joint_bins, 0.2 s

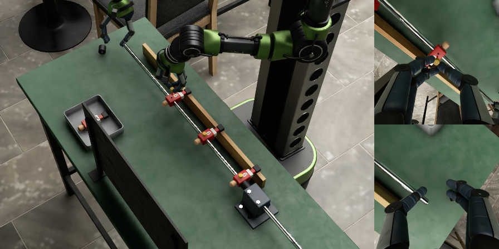R joints 29 3 85 36 -113 8, 485 -299 96, 46 30 -84, 71 -68 15, 38, tips 0 -28 146, 12 27 147, -12 27 146. L joints -29 -5 104 13 -63 158, 430 6 125, -2 4 -100, 66 -75 -4, 0, tips 0 10 145, 12 -12 146, -12 -1 144. Torso joints 821. Base. Camera 997 987 1530, -31 -48 -82, -85 53 1

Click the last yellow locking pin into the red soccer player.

138 151 87 109 130 88 77 128 128 128 128 128 128 128 128 128 128 128 128 128 128 128 0 128 128 128 128 128 128 128 128 128 128 128 128 128
